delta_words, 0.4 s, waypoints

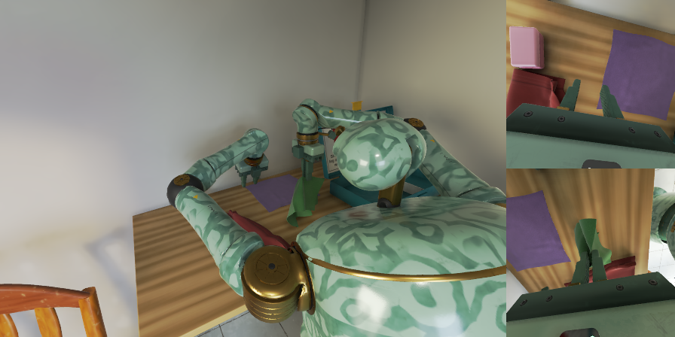R 154 368 750, 0 100 1, 42 0 -91, 8. L -48 425 848, -18 91 39, 91 0 42, 38. Base. Camera 544, -3 40 92, 100 8 0

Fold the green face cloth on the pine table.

R right 13 down 1 near 25 tipaway 0 close 1 L right 0 B500500500
